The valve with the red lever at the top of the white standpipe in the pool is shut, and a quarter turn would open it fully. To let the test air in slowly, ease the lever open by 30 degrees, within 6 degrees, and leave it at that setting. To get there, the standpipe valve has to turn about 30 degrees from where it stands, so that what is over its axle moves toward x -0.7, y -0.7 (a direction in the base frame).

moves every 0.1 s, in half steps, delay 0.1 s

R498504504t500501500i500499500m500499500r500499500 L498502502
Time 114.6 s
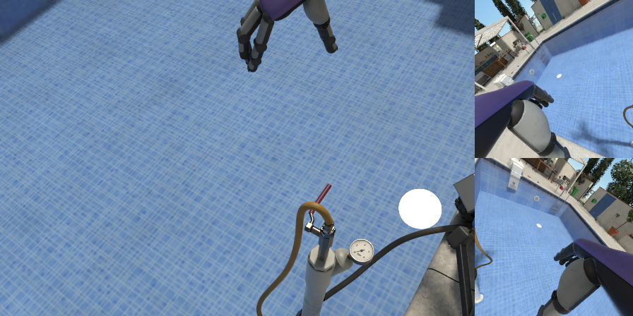C553 R511693467499600500401499485168t526481716i537682718m507683719r478684713l451681680e643648539 L519695278500600499599500516168t526519716i537318718m507317719r478316713l451319680e658662256

R498506492500502500500t500509501i500491501m500491500r500491500l500493504
R499506478500506500500t500512501i500485501m500488500r500488500l500491505
R504506460500510500500t500515501i500487500m500488500r500488500l501491504
R505506444502512502500t500513500i500489500m500488500r500488500l501491504
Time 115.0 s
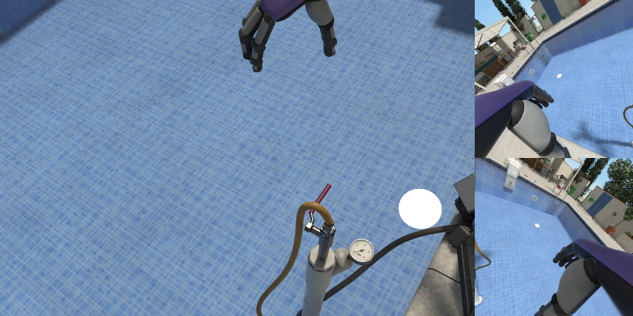C553 R511693464498600500401498488152t526493717i537668720m507672719r478673713l451673684e643649538 L519695278500600500599501516168t526519716i537318718m507317719r478316713l451319680e658662256

R508506424502516502500t500512500i500488500m500488500r500488500l500489505
R511506408502520502500t500512500i500488500m500488500r500488500l499487503
R511506402504522502500t500513500i500489500m500488500r500488500l500489502
R513508401504522502500t500511500i500488500m500488500r500488500l500489501
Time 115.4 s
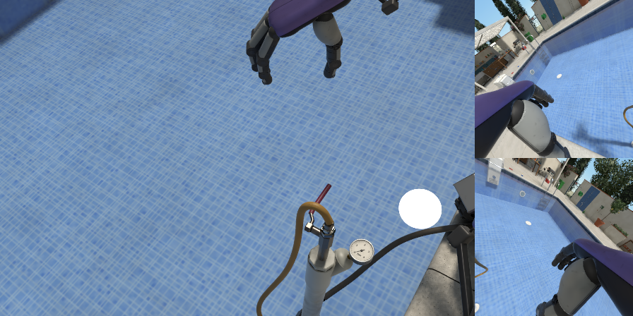C553 R514693447496600500400496504119t526510718i537653719m507657719r478657713l452654691e641657526 L519695278499600500599501516168t526519716i537318718m507317719r478316713l451319680e658662256

R511508400502522502500t500510500i500488500m500488500r500488500l500488500
R511508400502522502500t500510500i500488500m500488500r500488500l500489500e460526386
R511510400502522502500t500510500i500488500m500488500r500488500l500490500e460520384
R511512400502520502500t500509500i500488500m500488500r500488500l500489500
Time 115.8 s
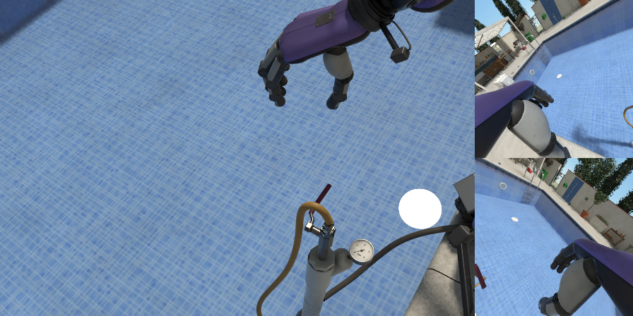C553 R517694427493600503403492523089t526524718i537637719m507640719r478640713l452639691e637665506 L519695278499600500599501516168t526519716i537318718m507317719r478316713l451319680e658662256

R513514401502520502500t500509500i500488500m500488500r500488500l500489500
R513516401502522502500t500509500i500488500m500488500r500488500l500489500
R511518402502522504500t500510500i500488500m500488500r500488500l500488500e475502370
R511522402502522504500t500510500i500487500m500488500r500488500l500488500e479496373
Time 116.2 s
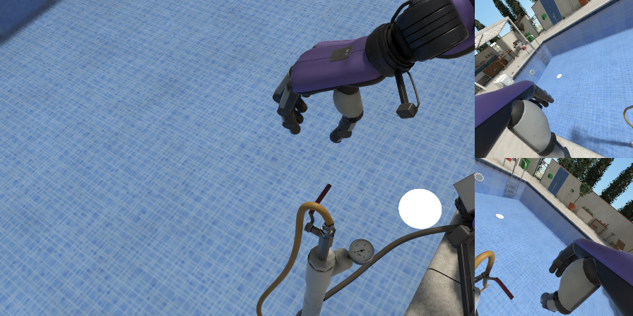C553 R520696406491599505409490540060t526536718i537621720m507624719r478624713l452624691e633669482 L519695278499600500599501516168t526519716i537318718m507317719r478316713l451319680e658662256

R511528412500520504500t500510500i500487500m500488500r500488500l500488500e484496379
R510532424500516502500t500511500i500487500m500488500r500488500l500487500e490494391
R507536442500514502500t500511500i500494500m500488500r500488500l500494500e495492412
R502534460500510502500t500512500i500495500m500494500r500495500l500496500
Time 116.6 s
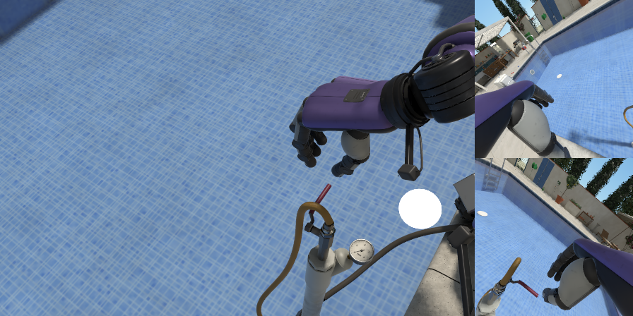C553 R522702388489599508417487554030t527549718i537604720m507608720r478608713l452607691e631669461 L519695278499600500599501516168t526519716i537318718m507317719r478316713l451319680e658662256

R501530476498506502500t500512500m500495500r500496500
R501528490498504500500t500504499i500495499m500498499
R500520498498502500500t501513495i500491497m500494498r500498500
Rt500504499i500498499m500499499
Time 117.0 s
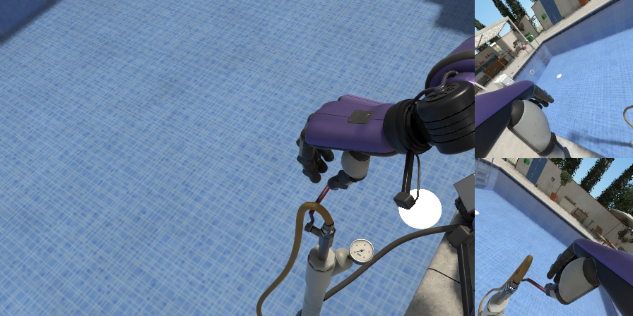C553 R523707384489599509421486559012t527561717i537599719m507601719r478602713l452605691e632669453 L519695278499600500599501516168t526519716i537318718m507317719r478316713l451319680e658662256

Rt500513497i500496498m500497499
Rt501520494i499491497m500495498
Rt502523492i499489496m500494498
Rt499490503i500505502m500503502
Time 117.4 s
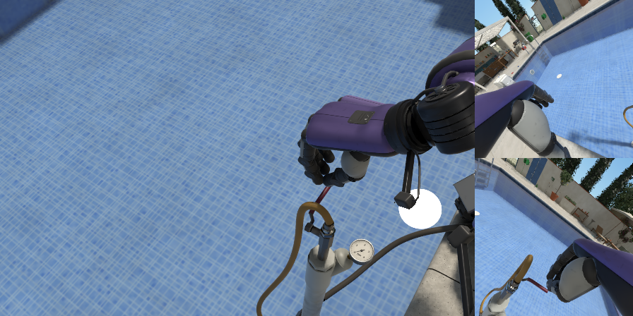C553 R523708383489599508421486559000t527575714i536594717m507595717r478602713l452605691e633669453 L519695278499600500599501516168t526519716i537318718m507317719r478316713l451319680e658662256

Rt499487504i501506502m500506503
R496508500i501506502
R496510500
Ri500501500
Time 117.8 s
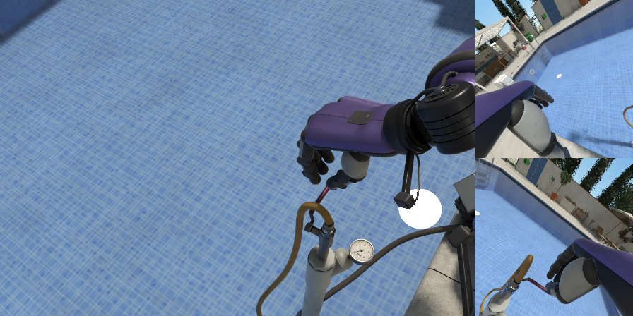C553 R523708383489599508420486559010t526564717i537600720m507600719r478602713l452605691e632669453 L519695278499600500599501516168t526519716i537318718m507317719r478316713l451319680e658662256

hold
Ri500499500
Rm500499500r500499500l500498500
R496514498t500504500i500495500m500495500r500495500l500494500
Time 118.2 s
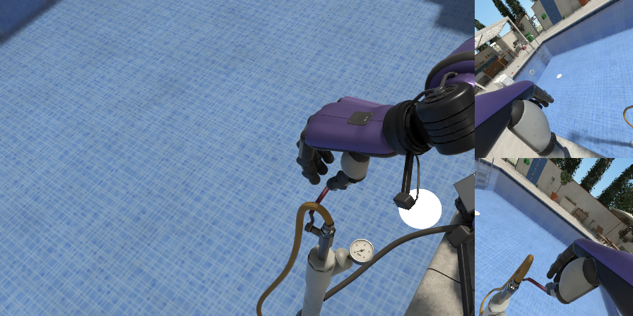C553 R523708383489599508421486559011t526563717i537600720m507600719r478602713l452605691e633669453 L519695278499600500599501516168t526519716i537318718m507317719r478316713l451319680e658662256

R494524492i500494500r500495500l500494500
R497532490t500504500i500494500m500495500r500494500l500494500
R498530496t500504501i500495500m500495500r500495500l501496500
R498528500
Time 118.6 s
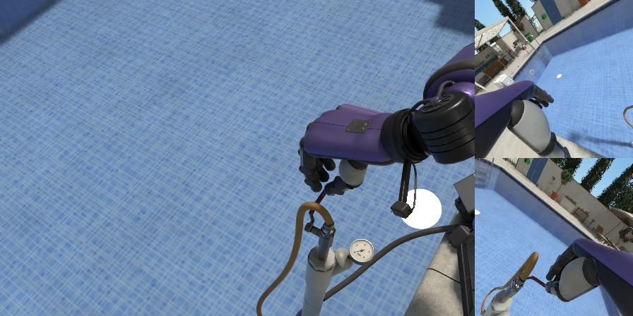C553 R522712382489599508420486559000t526568717i537594720m507594719r478595713l451597691e633669451 L519695278499600500599501516168t526519716i537318718m507317719r478316713l451319680e658662256

R498526502t500505500
R500528502494500504500t501508497i499495498m500498499
R502532504487500509500t501512495i499493497m500497498
R504534508483500513500t503523491i499485495m500492497r500496500l500496500
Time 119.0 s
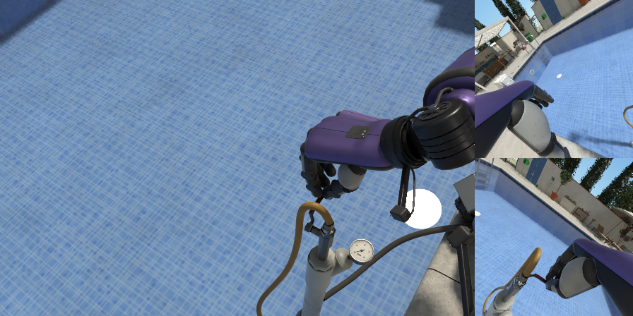C553 R522717382487599506421486560000t526572717i537591720m507591719r478593713l452596691e635670452 L519695278499600500599501516168t526519716i537318718m507317719r478316713l451319680e658662256

R506536506481500513500t503520493i499487496m500493498e537522528
R504538506481500513500t502515496i499490497m501494499
R504538504479500513500t502510497i499493497m501496498
R502536504479500513500t501505499i499495499m500497499r500499500
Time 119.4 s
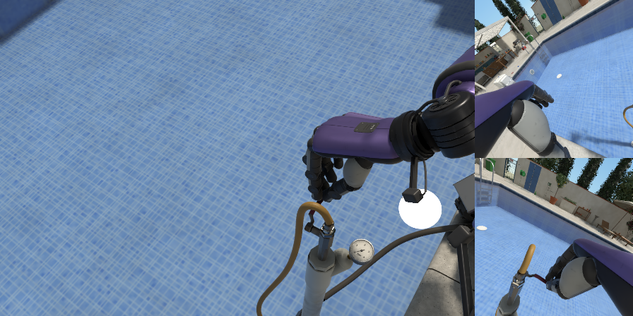C553 R522721382476597492422486561000t525573717i537590720m507590720r478589713l452592691e642675461 L519695278500600500599500516168t526519716i537318718m507317719r478316713l451319680e658662256

R502536502481500513500t501504499i499496499m500498499
R502538500481502513500
R502538498481502513500
R500536498483500511500
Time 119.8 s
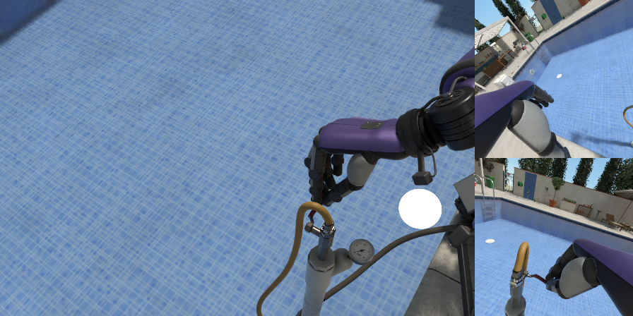C553 R522725382467592479424487563000t525572717i537591720m507591719r478588713l452592691e651679469 L519695278500600500599501516168t526519716i537318718m507317719r478316713l451319680e658662256

R498532498485500511500
R498528496488500507500
R498524496490500505500
R498520496
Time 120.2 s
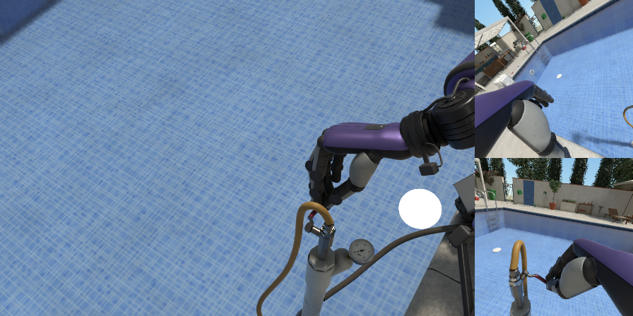C553 R522728382460587470424488564000t525572717i537591720m507590719r478588713l452592691e657680474 L519694278499600500599501516168t526519716i537318718m507317719r478316713l451319680e658662256

hold
R498516496
hold
Ri500495498
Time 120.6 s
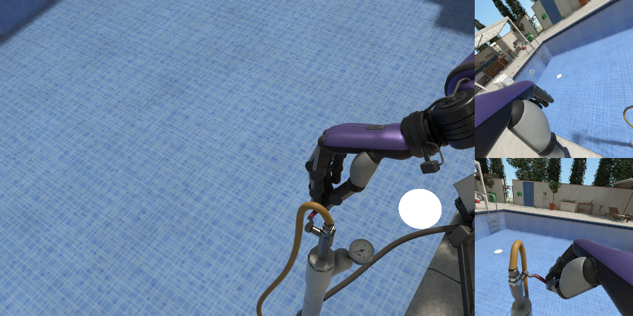C553 R522728382459586468424488564000t525572717i537591720m507590719r478588713l452592691e659681475 L519694278499600500599501516168t526519716i537318718m507317719r478316713l451319680e658662256

R500506500t501494501i501506501m500509502r499511503l497509502e490496495
R506492506t501458506i502542506m499537507r497544508l493534505e477490517
R513472521t497422501i504575502m500571504r497580503l496569496e483492527
R522450533t502431498i499576495m500569499r501576495l501562491e507500522
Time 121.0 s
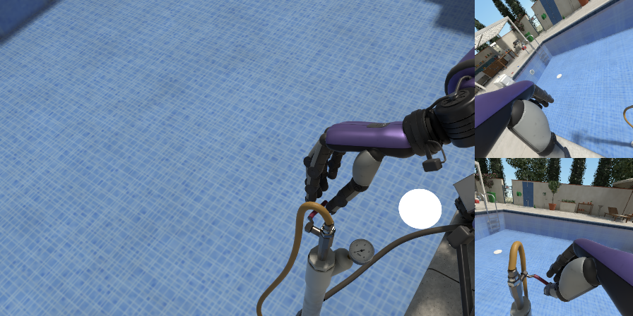C553 R523726383459585469425487565050t525544723i539621726m506618725r476621720l446619696e656680479 L519695278500600500599501516168t526519716i537318718m507317719r478316713l451319680e658662256

R532440544t502454493i497546492r503545492l504537490e527506519
R539434556m500523495r503517495l504522490e529504528
R539440560e524500531
R535452554e519498527
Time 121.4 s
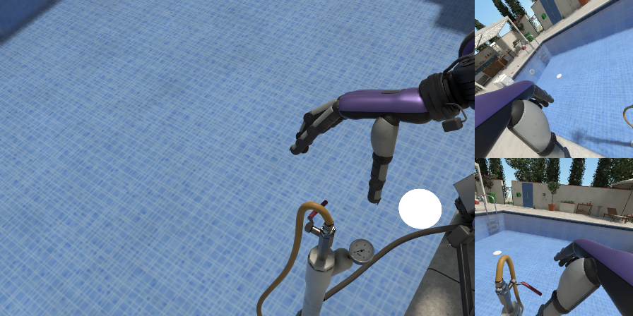C553 R531711393459585468425488565168t526482716i537682718m507680721r478683713l450677682e661680489 L519695278500600500599500516168t526519716i537318718m507317719r478316713l451319680e658662256

R528468544e511500517
R520480531e506502504
R511492519e501502490
Re495504480
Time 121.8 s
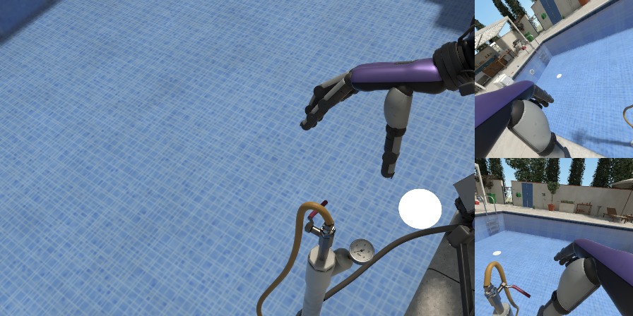C553 R537703402459585468424488564168t526481716i537683718m507683720r478684713l451681680e666679498 L519695278500600500599500516168t526519716i537318718m507317719r478316713l451319680e658662256

R498506502
hold
R498504500500500500500
hold
